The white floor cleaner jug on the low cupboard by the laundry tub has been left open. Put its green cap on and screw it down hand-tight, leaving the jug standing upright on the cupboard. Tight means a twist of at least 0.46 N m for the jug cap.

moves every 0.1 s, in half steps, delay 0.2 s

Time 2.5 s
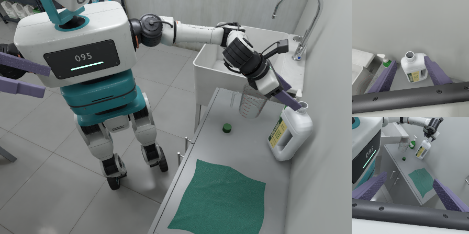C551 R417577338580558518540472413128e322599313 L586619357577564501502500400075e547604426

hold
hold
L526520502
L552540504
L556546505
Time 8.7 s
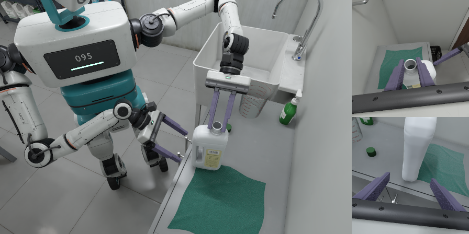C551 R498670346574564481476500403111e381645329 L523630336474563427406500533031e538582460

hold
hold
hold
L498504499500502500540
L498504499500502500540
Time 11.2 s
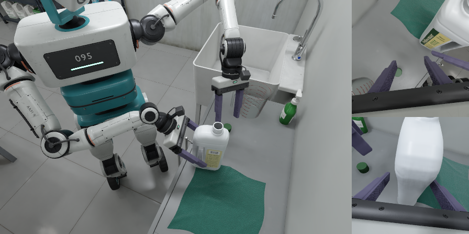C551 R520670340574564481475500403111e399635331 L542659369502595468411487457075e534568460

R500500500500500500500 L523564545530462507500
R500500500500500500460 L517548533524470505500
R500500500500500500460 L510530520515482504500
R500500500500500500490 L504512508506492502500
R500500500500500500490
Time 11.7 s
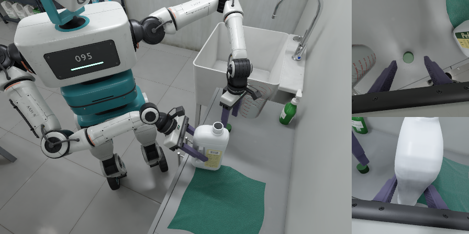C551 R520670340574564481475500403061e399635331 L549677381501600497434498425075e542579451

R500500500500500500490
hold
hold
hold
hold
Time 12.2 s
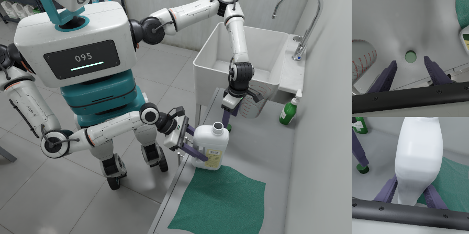C551 R520670340574564481475500403061e399635331 L549679382500600500437500423075e542581451

hold
L497532500
L497562500
L500566500
L499554502
L498538499
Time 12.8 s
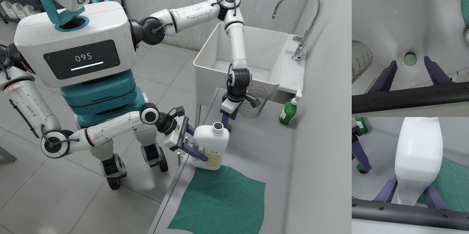C551 R520670340574564481475500403061e399635331 L549687382500600500436500423075e543584449

L500524500
L500512500
hold
hold
L500498500500500500460
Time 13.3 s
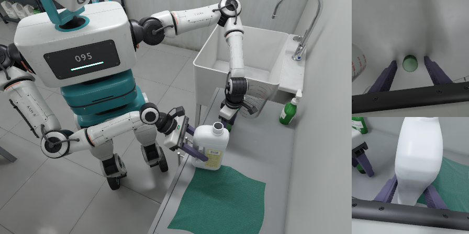C551 R520670340574564481475500403061e399635331 L549695382500600500436500423075e544590447

L500500500500500500460
L500500500500500500460
L500500500500500500460
L500500500500500500460
L500500500500500500490
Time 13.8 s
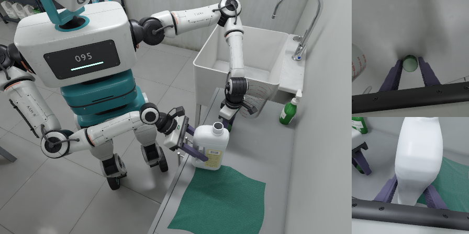C551 R520670340574564481475500403061e399635331 L549695382500600500436500423037e544590447

L500496500500500500490
L500472500500492500490
L501446498500480500500
L496428495500472500500
L491418488500468500500
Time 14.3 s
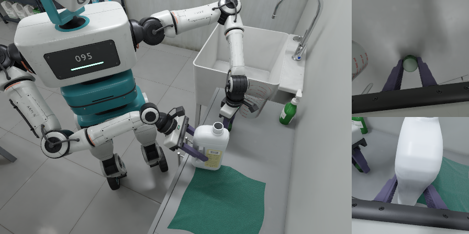C551 R520670340574564481475500403061e399635331 L549691382500600500440500420037e544588448

L489418482500464500500
L487422478502462501500
L487424475502462501500
L485424473500464500500
L483422472500464500500
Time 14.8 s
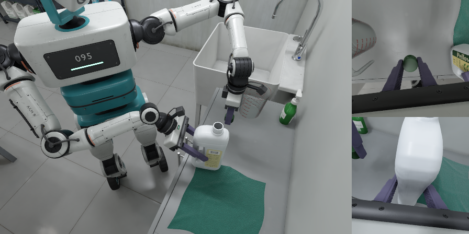C551 R520670340574564481475500403061e399635331 L546669378500600500469500405037e542582450

L483422472499462502500
L485424473499462502500
L485424473502462501500
L487426475502464501500e516570439
L487432475500466500500e511546436
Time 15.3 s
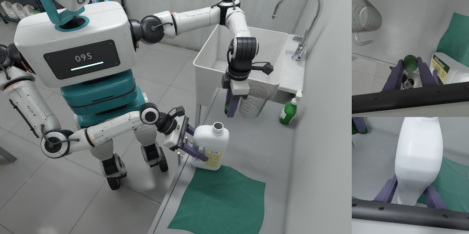C551 R520670340574564481475500403061e399635331 L542647370500600499505499400037e545589446

L487442478500472500500e510508444
L489456482502478501500e508478466
L492462484500480500500e506466479
Re500496500 L492462484500480500500e502462484
Re501498498 L485460476499476502500e503460477
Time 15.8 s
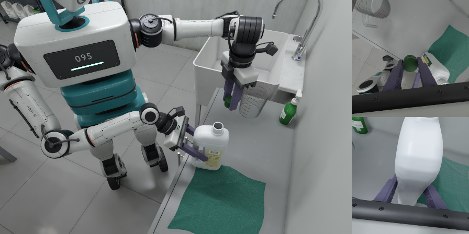C551 R520670340574564481475500403061e399636331 L538631364500600501532501405037e548597432

Re501502498 L480458467497472500500e501460466
L474460455498468499500e499462452
L466468442500466500500e497468435
L459480429500464500500e493468427
L453492419500462500500e488458430
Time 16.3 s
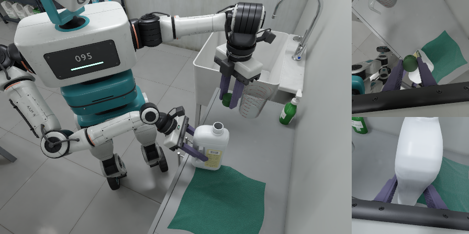C551 R520670340574564481475500403061e399635331 L533620355500600500555500417037e548586423

L457496427497466500500e484454442
L467498445497476500500e484462458
L478498466497484500500e489478474
L491500486e496492489
Le500500500
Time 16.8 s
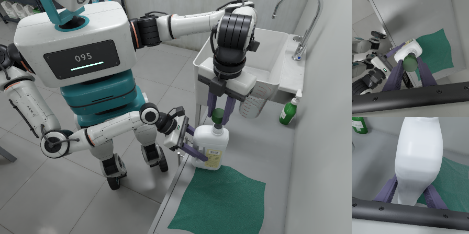C551 R520670340574564481475500403061e399635331 L522618337500600500577500436037e545576406

hold
hold
L510522507500496500500e503500515
L518546513500490500500e507504528
L513548510e507512520
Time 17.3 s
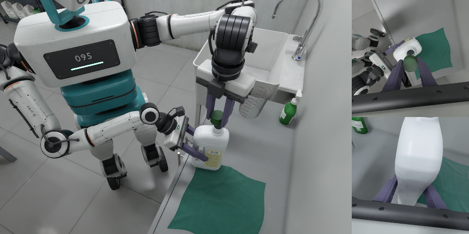C551 R520670340574564481475500403061e399635331 L522618336500600500578500438037e544575404

L505538504e504512508
L500526500
L500518500500500500500
hold
L500502500
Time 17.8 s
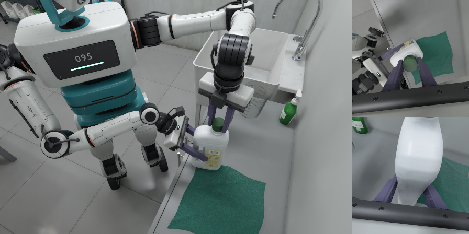C551 R520670340574564481475500403061e399635331 L524629338500600500581500441037e546577409

hold
hold
L500512500
L500520500
L500516500500508500500
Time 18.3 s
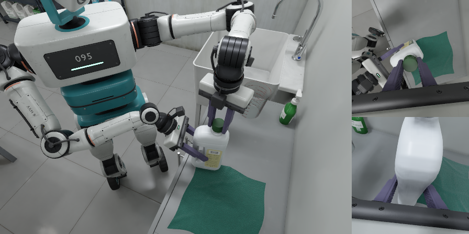C551 R520670340574564481475500403061e399635331 L524630338500600500581500441037e546577409

L500510500500522500500
L500510500500554500500
L500510500500586500500
L500510500500600500500
L500510500500604500500e502504504
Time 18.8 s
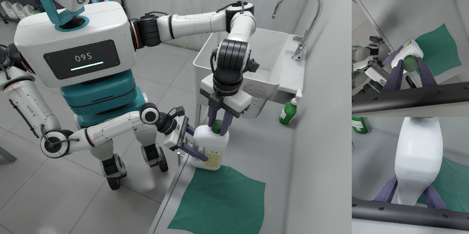C551 R520670340574564481475500403061e399635331 L524631338500600500560500420037e546578409

R500496500 L500508500500606500500e502502507
R500492500 L500504500500606500500e502504504
R500486500 L502498501500604500500
R500480500 L502492501499604502500
R502474501 L500488503498604499500
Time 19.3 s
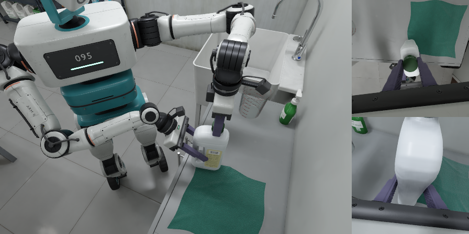C551 R520670340574565481475500403061e399635331 L524632338500600501467501405037e546579408

R500472503500498497500e502482487 L499486502498604499500
R502476501500494497500e497476478 L499490502498604499500e498496499
R500480500500490497500e493476477 L500494500498604499500e499496502
R500484500498486496500e487484480 L500498500498604499500
R500488500498484496500e486488482 L499502502500602500500
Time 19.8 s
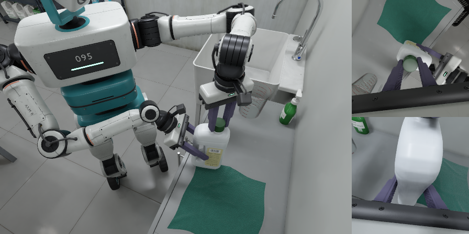C551 R520666339573566483478500402061e400631329 L525629339500600500403500475037e546580409

R497484500499484494500 L500506500500604500500
R497484500499484494500 L498504499500604500500
R498484499499482494500 L500504500500602497500
R500486497498482493500 L500506500500604497500
R500486497499482494500 L501506498498604499500e500500500
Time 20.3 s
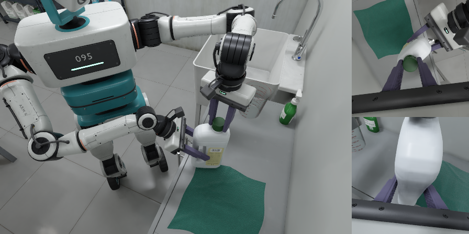C551 R520666339575566495493500400061e397627324 L525628339499600500425499567037e546581408

R500486500499480494500 L500508500498604499500
R498486499499480494500 L500506500500604497500
R501486498499480494500 L498508499500604497500
R501486496499482494500 L500508497500602497500
R500484497499482494500 L500506497500602497500
